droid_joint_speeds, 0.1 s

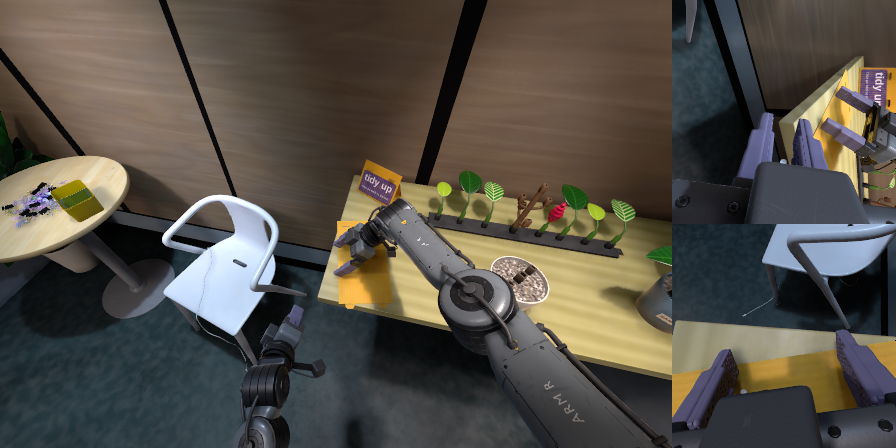R joints 76 5 -118 16 -35 55 50, 704 -116 19, 10 63 -77, 99 -17 0, 94. L joints -7 -8 -20 108 9 -43 50, 541 31 41, 82 -27 -51, 30 -56 77, 22. Torso joints 410. Base. Camera 237 -15 721, 65 -13 -75, -19 -98 0

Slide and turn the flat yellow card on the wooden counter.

[0.00, 0.43, 0.77, 0.70, -0.37, -0.88, -0.13, 0.00, -0.14, 0.01, 0.08, -0.04, -0.23, 0.36, 0.23, 0.77, 0.000, 0.000, 0.000, 0.00]
